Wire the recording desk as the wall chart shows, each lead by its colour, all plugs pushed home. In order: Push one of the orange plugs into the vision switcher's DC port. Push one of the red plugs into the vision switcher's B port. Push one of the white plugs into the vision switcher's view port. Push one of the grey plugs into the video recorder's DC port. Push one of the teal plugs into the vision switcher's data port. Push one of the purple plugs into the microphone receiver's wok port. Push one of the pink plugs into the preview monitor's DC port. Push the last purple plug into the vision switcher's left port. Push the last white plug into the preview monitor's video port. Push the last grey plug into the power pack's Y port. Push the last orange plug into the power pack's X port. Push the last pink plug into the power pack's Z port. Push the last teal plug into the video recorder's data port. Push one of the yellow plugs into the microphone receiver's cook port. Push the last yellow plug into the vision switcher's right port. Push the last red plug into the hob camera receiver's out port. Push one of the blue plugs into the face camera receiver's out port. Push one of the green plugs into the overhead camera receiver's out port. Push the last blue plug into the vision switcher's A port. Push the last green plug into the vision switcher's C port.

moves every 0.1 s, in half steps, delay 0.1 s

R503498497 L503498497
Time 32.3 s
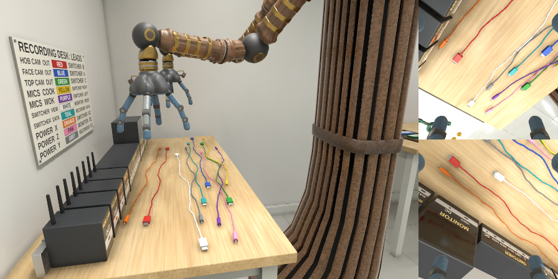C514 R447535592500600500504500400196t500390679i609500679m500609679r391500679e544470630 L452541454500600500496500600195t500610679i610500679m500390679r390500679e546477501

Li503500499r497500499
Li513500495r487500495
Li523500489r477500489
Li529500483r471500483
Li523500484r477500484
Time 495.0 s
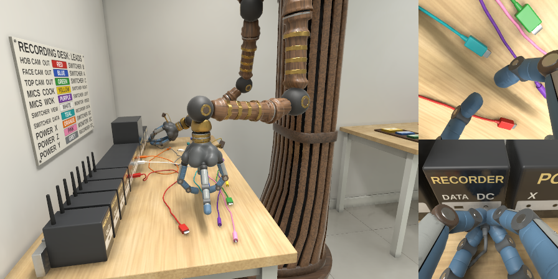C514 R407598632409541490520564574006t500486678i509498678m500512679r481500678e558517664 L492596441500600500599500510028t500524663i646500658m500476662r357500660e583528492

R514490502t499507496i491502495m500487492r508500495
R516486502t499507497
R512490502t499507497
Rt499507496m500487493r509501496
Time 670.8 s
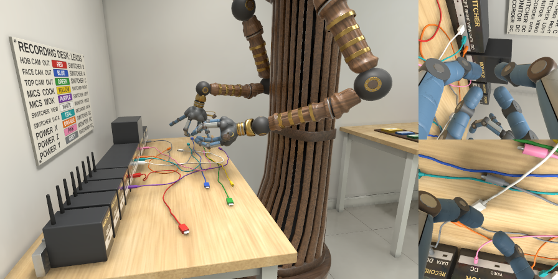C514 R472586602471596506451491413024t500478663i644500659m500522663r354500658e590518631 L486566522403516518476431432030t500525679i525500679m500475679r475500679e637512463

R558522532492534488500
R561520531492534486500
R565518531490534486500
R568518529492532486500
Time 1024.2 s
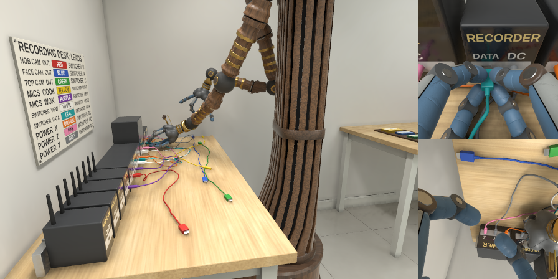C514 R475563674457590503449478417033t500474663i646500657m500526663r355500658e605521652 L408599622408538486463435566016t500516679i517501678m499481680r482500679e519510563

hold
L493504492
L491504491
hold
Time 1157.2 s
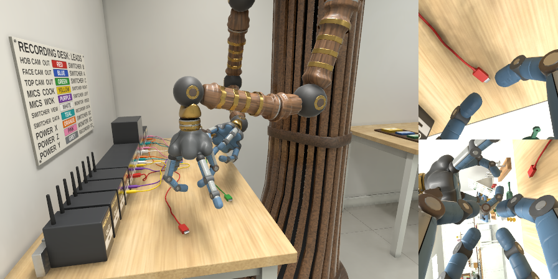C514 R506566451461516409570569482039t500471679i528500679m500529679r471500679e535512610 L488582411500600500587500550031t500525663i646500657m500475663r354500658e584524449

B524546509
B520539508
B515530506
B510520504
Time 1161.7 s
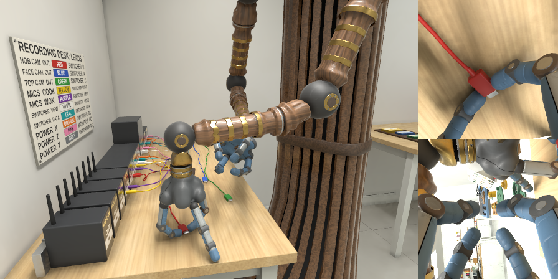C514 R512566427464516408571569484039t500471679i528500679m500529679r471500679e536512586 L479610406500600500582500558018t500519663i646500657m500481663r354500658e579520429

Lt500497498i493500506m500505497r508500506
Li492500506r508500506
Li492500506r508500506
Li492500506r508500506
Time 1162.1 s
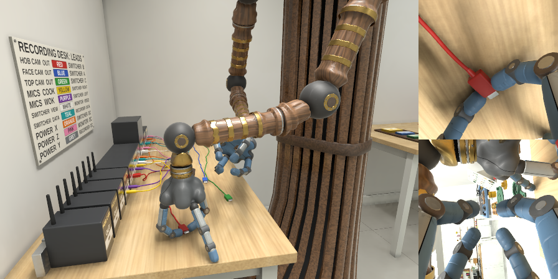C514 R512566427464516408571569484039t500471679i528500679m500529679r471500679e536512586 L479610406500600500582500558017t500519662i639500663m500482662r360500663e579520429

hold
Li492500506r508500506
L503496500
L504490498
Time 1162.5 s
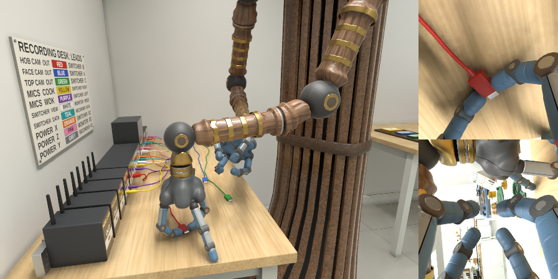C514 R512566427464516408571569484039t500471679i528500679m500529679r471500679e536512586 L479610406500600500582500558017t500519662i637500665m500482662r362500664e579520429

L506484499i492500505r508500505
L504478501i494500504r508500505
L502472501i495500503r508500505
L503470500i495500503r508500505
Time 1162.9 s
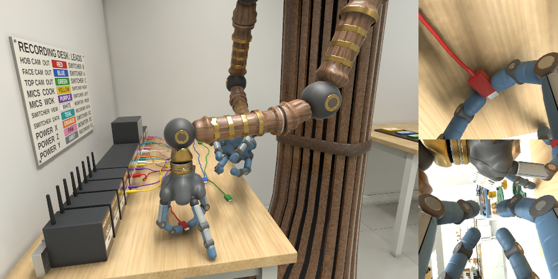C514 R511566427464516408571569484039t500471679i528500679m500529679r471500679e536512586 L480607405500600500582500558017t500519662i628500671m500482662r371500671e580521430

L503466500
L503468500
L503480500
hold
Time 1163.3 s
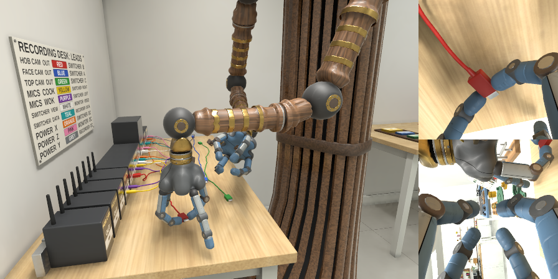C514 R512566427464516408571569484039t500471679i528500679m500529679r471500679e536512587 L480600406499600500582500558017t500519662i624500674m500482662r379500675e581521430

hold
hold
hold
L514482488499510502500
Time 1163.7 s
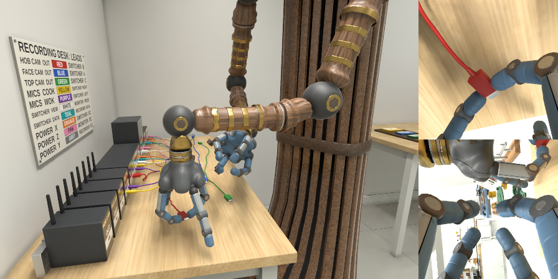C514 R512566427464516408571569484039t500471679i528500679m500529679r471500679e536512586 L480599405500600500582500558017t500519662i623500674m500482662r379500675e581521430

L527464476497520500500t500495497m500507495
L539454464499528502500i499500500m500508495
L544452458499532504500t500495497
L548458456495534509500i498500501
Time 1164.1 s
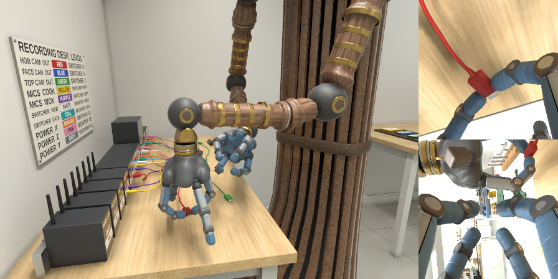C514 R512566427464516408571569484039t500471679i528500679m500529679r471500679e536512586 L485592400498600499590502544016t500518662i622500674m500482661r379500676e588523429

L545466457494534513500i497500501
L543476462493530518500i496500502m501508495
L539484464494526523500
L537490470494524526500t500495497i497500501
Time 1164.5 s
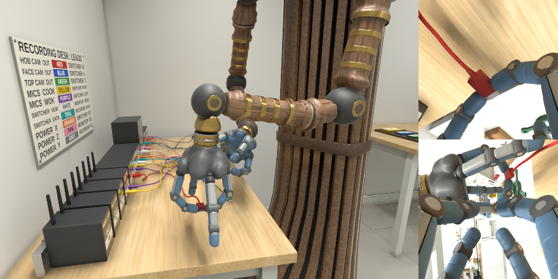C514 R512566427464516408571569484039t500471679i528500679m500529679r471500679e536512586 L493585392488599497597512523016t500518662i619500676m500482661r379500676e599526429

L534492473495522529500
L525492484498520532500
L518488497499520533500
L511482509502520532500
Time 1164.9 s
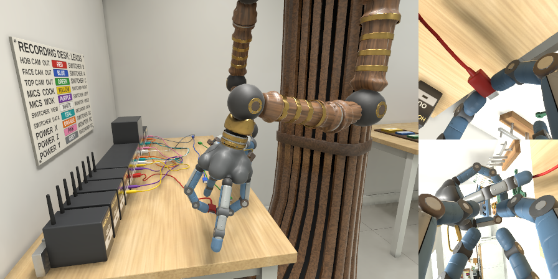C514 R512566427464516408571569484039t500471679i528500679m500529679r471500679e536512586 L499583387467594498594533506016t500518662i616500677m500482661r379500676e616528433

L508480516503520531500
L505480519506520531500
L505482519506522531500
L507484521509522530500
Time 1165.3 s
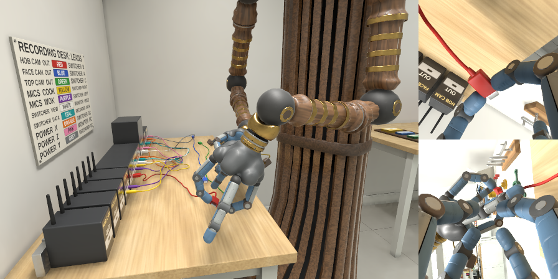C514 R512566427464516408571569484039t500471679i528500679m500529679r471500679e536512586 L500579390447584507584554493016t500518662i616500677m500482661r379500676e627527436

L507484521509520530500
L506486518512520530500
L505488519513522528500
L503488518513522528500
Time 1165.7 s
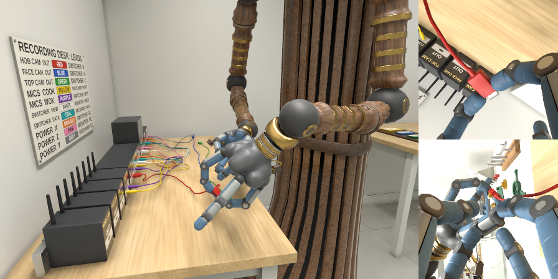C514 R512566427464516408571569484039t500471679i528500679m500529679r471500679e536512586 L500575395432570522568571485016t500518662i616500677m500482661r379500676e634527438

L504488521515522530500
Ri501501501 L505488519516520528500
Ri501502501 L505490519517520527500
Rm501499500 L505492519520520526500
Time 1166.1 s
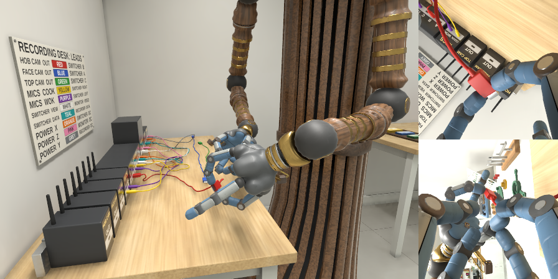C514 R512566427464516408571569484039t500471679i529500679m499530679r471500679e537512587 L500572400423549542547587484016t500518662i613499678m500482661r379500676e633527437

Rm501498500 L504494521521522525500
L502496520520522523500
L502496520520522523500
Ri500499500 L501496521523520523500
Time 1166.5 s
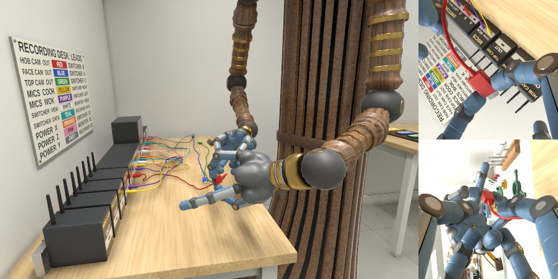C514 R512566427464516408571569484038t500471679i529501679m500529679r471500679e537512586 L500570404424530557530595491016t500518662i616500677m500482661r379500676e627527434

L499496520524520522500
L501500521523520519500
L501500521523520519500
L502500517520516513500
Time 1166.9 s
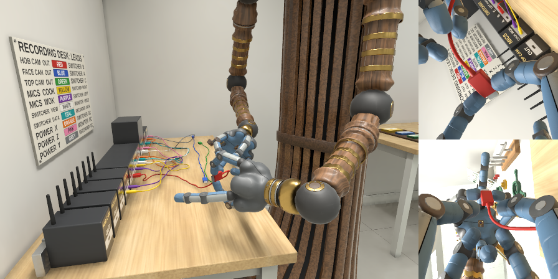C514 R512566427464516408571569484038t500471679i529500679m500528679r471500679e537512586 L501569409430506571513599504016t500518662i616500677m500482661r379500676e616528430

L501500511514512508500
L502500507506506505500
Li499500500m499508496
hold
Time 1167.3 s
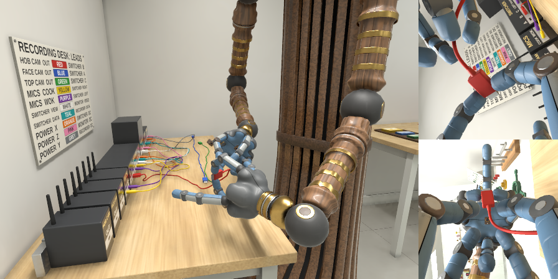C514 R512566427464516408571569484038t500471679i529500679m500528679r471500679e537512586 L501569412436492577506599515016t500518662i616500677m500482661r379500676e608527426

hold
hold
hold
hold
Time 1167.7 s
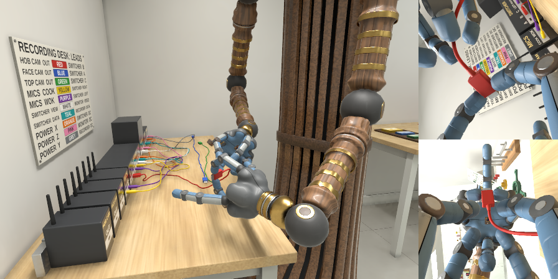C514 R512566427464516408571569484038t500471679i529500679m500528679r471500679e536512586 L501569412437493577506599515016t500518662i615500677m499482662r379500676e608527426

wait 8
Lt500494496m501508495
hold
hold
hold
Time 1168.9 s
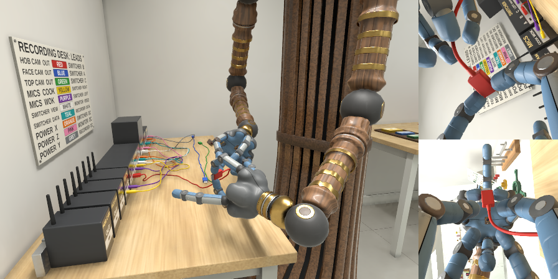C514 R512566427464516408571569484038t500471679i529500679m500528679r471500679e536512586 L501569412437493577506599515016t500518662i615500677m500482662r379500676e608527426

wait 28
R493500489500498500500 L502500501508502493500
R485502480500494500500 L502500501514502488500
R478504473500494500500 L502500501510500490500
R479506468498494499500
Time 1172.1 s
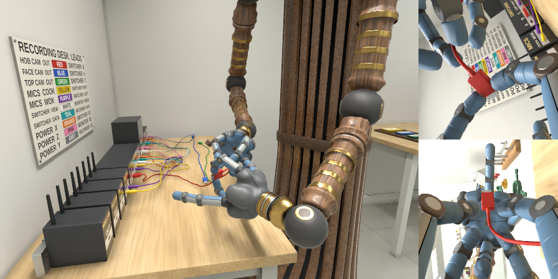C514 R510566425466516407571569486038t500471679i529500679m500528679r471500679e535513585 L501569412437491577511597520016t500518662i615500677m500482662r379500676e607527426

R484504469
R490504474500498500500t500502500i498500500m500498500r502500500
R494502475t500502499i495500498m500496498r504500498
R495502478t500502500i498500500m500499500r502500500
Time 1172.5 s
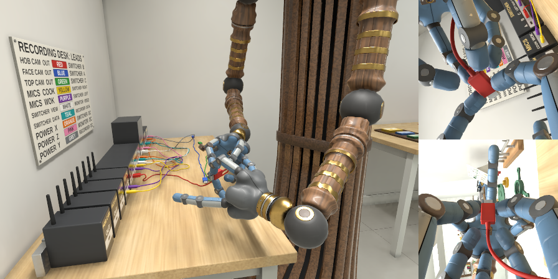C514 R506568417469515406572569487036t500472679i528500679m500527679r472500679e532516578 L501569412436491577512597521016t500518662i615500677m500482662r379500676e608527426

R496500486t500502499i496500498m500497499r503500499
Rt500504498i493500497m500494497r506500497
Rt500500501i501500501m500501501r500500501
hold
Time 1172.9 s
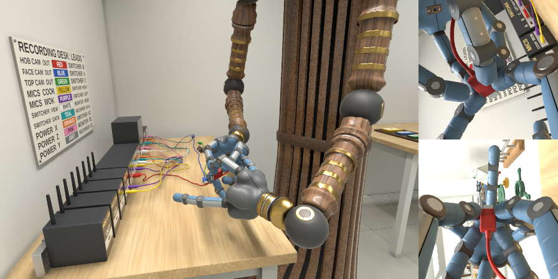C514 R505568415469515406572569487030t500475677i524499678m500524677r476500677e532517576 L501569412436491577512597521016t500518662i615500677m500482662r379500676e608527426

Ri504501502r496500502
Ri502501500r499500500
hold
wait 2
R503500502497500498500i499500500
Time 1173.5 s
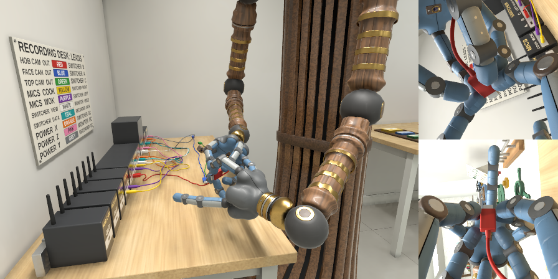C514 R505568415469515406572569487034t500473679i527500679m500527679r474500679e532517576 L501569412436491577512597521016t500518662i615500677m500482662r379500676e608527426

R505498504495500496500t500504500i497500500m500497500r502500500
Rt500506500i492500500m500491500r508500500
Rt500506500i490500500m500495500r510500500
Rt500506500i494500500m500494500r505500500
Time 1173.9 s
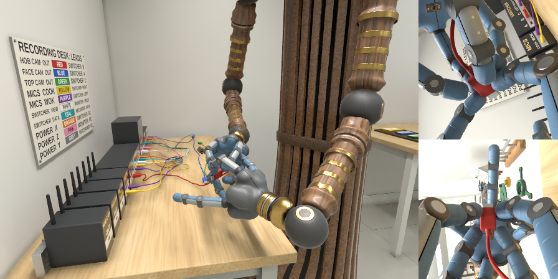C514 R505568415469514406573567486028t500477679i526500679m500524679r476500679e530516577 L501569412436491577512597521016t500518662i615500677m500482662r379500676e608527426

Rt500503499i494500498m500498499r502500499
Rt500504497i493501495m500493496r506500496 Lt500495497m501509494
R503500500t500505496i490501494m500490495r510499495
Ri491502495m500491496
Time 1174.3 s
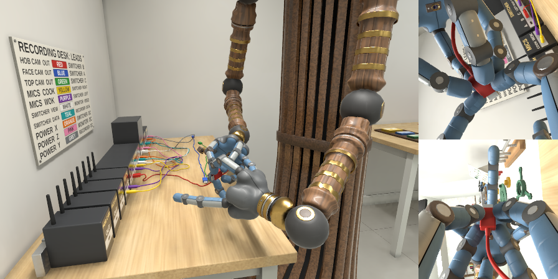C514 R505568415469514406573567486021t500480679i522499680m500521679r479501679e530516577 L501569412436491577512597521016t500518662i615500677m500482662r379500676e608527426

Ri494504497m499492496r508499496
Ri495504498
hold
hold
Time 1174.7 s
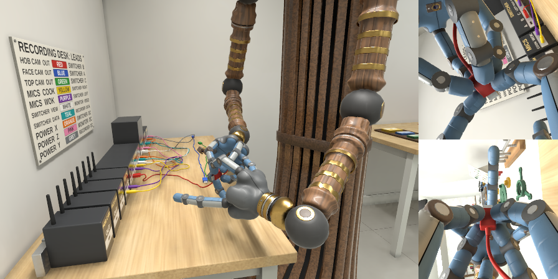C514 R505568415469514406573567486020t500480678i520498678m501519678r481500678e530516577 L501569412436492577512597521016t500518662i615500677m500482662r379500676e608527426

hold
R500498503i496505498m498493496 L500498503
R499498504
R499500504t500504498i497505499m498493497r506498497
Rm498495498r505498498
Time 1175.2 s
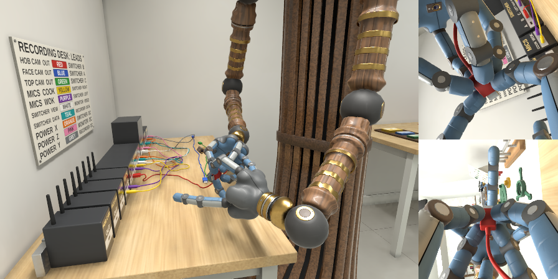C514 R505568416469514406573567486019t500480678i520499678m500519678r481500678e530516577 L501569412436491577512597521016t500518662i615500677m500482662r379500676e608527426

Rm499495498
Rm500494497
Rt500506498i495504498m500491496r508499496
Rt500508496i492504496m500489494r511499494
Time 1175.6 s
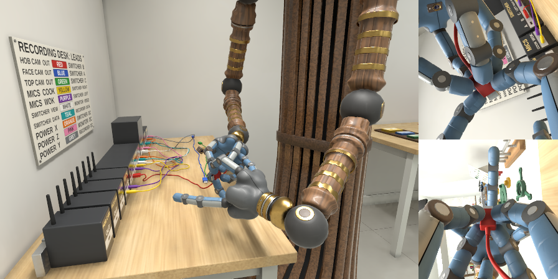C514 R505568416469514406573567486019t500480678i520499678m499519678r480500679e530516577 L501569412436491577512597521016t500518662i615500677m500482662r379500676e608527426

Rm500489494r512499494
Rt500505497i496504498m500492496r508498496
Rt500506497i495504497m500491495r509498495
Ri494504497m500490495r510498495
Rt499508496i492504496m500489494r511498494
hold
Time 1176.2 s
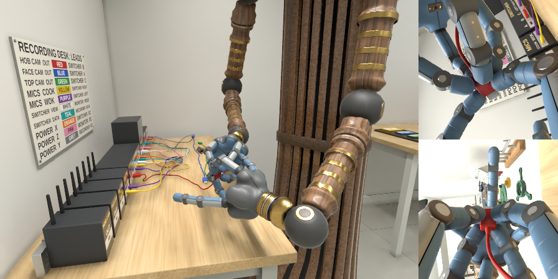C514 R505568416469514406573567486018t500481678i519499678m499518678r481500678e530516577 L501569412436491577512597521016t500518662i615500677m501482662r379500676e608527426

Ri492505496m501489494
Rt499507496i494505497m501490495r510498495 Lt500496498m499506496
Rt499506497i495504498m501492496r508498496 Lt500499499m500502499
Rt499505497i496504498m501493496r507498497 Lt500501500m500499500
Rt499504498i496503498m501494497r506498497 Lt500501500m500499500
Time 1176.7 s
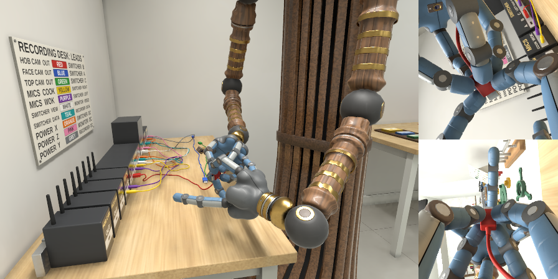C514 R504568416469514406573567486017t500481678i520500678m499518678r481500678e530516577 L501569412436491577512597521017t500519663i615500677m501482662r379500676e608527426

Rt499502499i498502499m501496498r503498499 Lt500502500m500498500
Lt500502500m500497500
Rm501497499 Lt500506500i507500497m500494500r494500497
Lt500507500i519500490m499494500r486500491
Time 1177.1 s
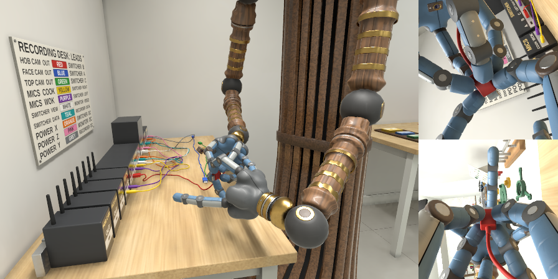C514 R505568416469514406573567486018t500480679i520499679m499518678r481500678e529516577 L501569412436491577512597521021t500521662i615500677m501480662r379500676e608527426

Lt500507500i520500489r487500491
Li516500490r488500492
Lt500500501i514500490r487500490
Lt500498500i510500492r490500492
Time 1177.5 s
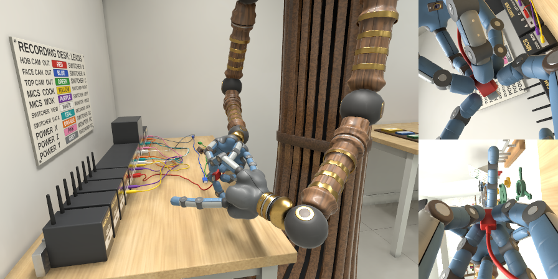C514 R505568416469514406573567486019t500480679i520500679m499519678r481500678e529516577 L501569412436491577512597521035t500529662i635500666m500475662r365500667e608527426

L504500498r493500494
L513500487i502500498
R500498500500502500500 L524502473t500499500i505500496
R490502500508504503500 L534504461494502498500i505500496
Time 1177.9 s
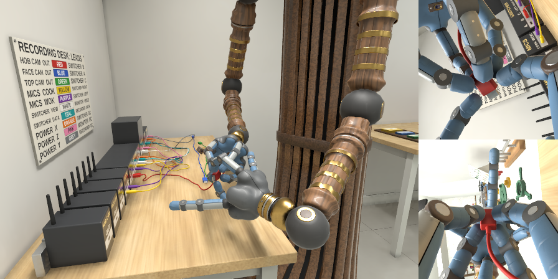C514 R505568416469514406573567486019t500480679i520500679m499519678r481500678e529516577 L502569411436491577512597521033t500527663i642500661m500474662r355500658e608527426

R483506499515506510500e555508495 L536506455489502494500i503500497
R480506499518506512500i498501499m502496498e554508490 L528504461486500492500
R481506498517504511500e543508488 L517502472483498489500i501500499
R478506498516506512500e520506488 L510502477480498489500i503500497
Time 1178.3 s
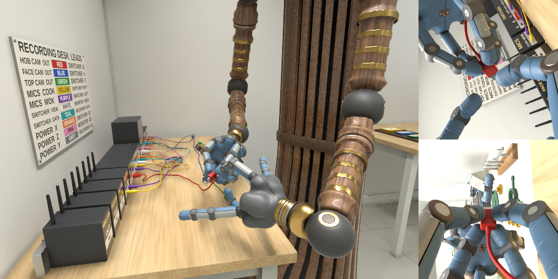C514 R501570416464521409569572490019t500480679i520500679m499519678r481500678e538517576 L508571402436499577516598515032t500526663i644500659m500474662r355500658e608527424

R476508498518508512500e489506488 L510502477479498488500
R470512496524508514500e467506484 L510504472477498484500
R468514495529508518500e467508477 L509504466473496479500
R465514493531510519500 L506502461471492479500
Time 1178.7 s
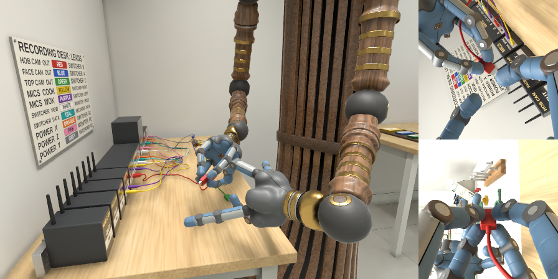C514 R495572415458530414561579497019t500480679i520500679m500518678r481500678e538519573 L511572396436517575526597500032t500526663i644500660m500474662r355500658e611527425

R465516490531510519500 L504500463471490479500
R469516488532510521500 L502498463471488479500
R467514487532512521500 L497498465471488479500
R464514484531512519500 L495494465472486480500
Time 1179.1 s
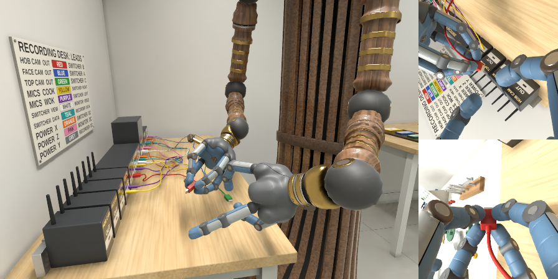C514 R487576413447541426549586513019t500480679i520499679m500518678r481500678e533521566 L511574387436543564542589482032t500526663i644500660m500474662r355500658e614527427

R462514483531510519500 L496492466472482480500
R465514483531510519500 L499492469471480482500
R465514480531512519500 L502492471472480483500
R466514478529512521500 L507490472472480483500
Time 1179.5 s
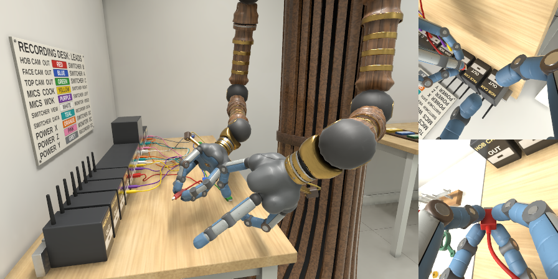C514 R478580409435548441537588530019t500480679i520500679m500518678r481500678e534525553 L510574378438565544558576470032t500526663i644500660m500474662r354500658e618528430

R465514477529512521500 L513492474472478483500
R464516474531512519500t500504498i497502499m501495498 L522494476474476484500
R466516473531510519500 L533498481476476486500
R467514471531510519500 L548504485477474484500e559494519
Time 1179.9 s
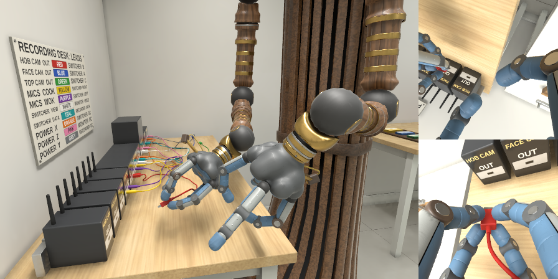C514 R469584405423548458527584547019t500480679i521500679m500518678r481500678e539527535 L513573371442579520572561467032t500526663i644500660m500474662r354500658e624528434

R467516471531512519500 L560506489477474484500
R467516468531512519500 L573510489478474483500
R465518467531510519500 L586514492479474481500
R457520464526510518500 L595516494479474481500
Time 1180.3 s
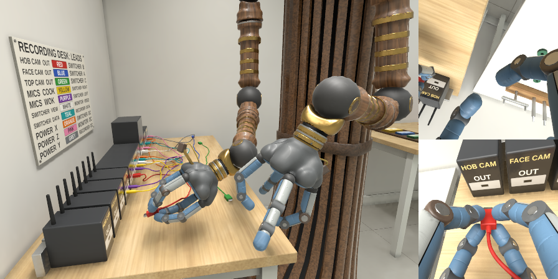C514 R461588398414544475520574564018t500481679i520500679m500518678r481500678e543526514 L526574367451587495585546474032t500526663i644500660m500474662r354500658e638526439

R453522463520508513500 L595514494481478482500
R456522472511504506500 L577510497486484486500
R462520487 L550504499492488491500
R470516496 L523500503497494495500
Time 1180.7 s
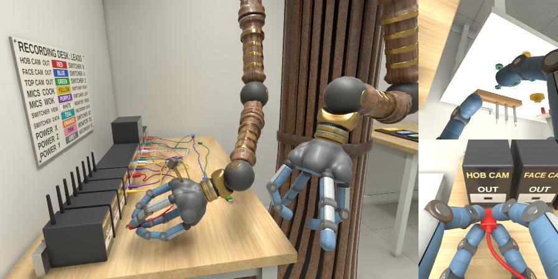C514 R451593391408537487516565574018t500481679i520500679m500518678r481500678e542520489 L547578364465590475593532484032t500526663i644500660m500474662r354500658e654521446

R480510499
R492504501t500503498m501496498r502498499
R499500502500498500500
hold
